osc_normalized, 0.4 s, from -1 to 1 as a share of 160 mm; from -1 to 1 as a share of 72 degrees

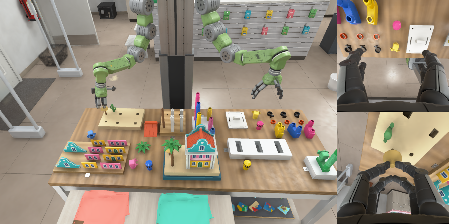R 473 -462 114, 11 -23 -97, 87 50 -2, 6, tips 18 -11 146, 18 11 146, -18 5 144, -18 -5 144. L 464 537 202, 0 0 -100, 0 -100 0, 126, tips 18 74 147, 18 -74 147, -18 -74 147, -18 74 147. Base. Camera 1461 71 986, -73 -8 -68, -6 100 -4

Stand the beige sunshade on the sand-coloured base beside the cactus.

[0.001, -0.001, -0.022, 0.000, 0.000, 0.000, 1.00, 0.000, -0.023, 0.013, 0.000, 0.034, 0.022, 0.000, 0.027, 0.016, 0.000, -0.027, 0.016, 0.000, 0.000, 0.000, 0.000, 0.000, 0.000, -1.00, 0.000, 0.000, 0.000, 0.000, 0.000, 0.000, 0.000, 0.000, 0.000, 0.000, 0.000, 0.000, 0.000, 0.000, 0.000]
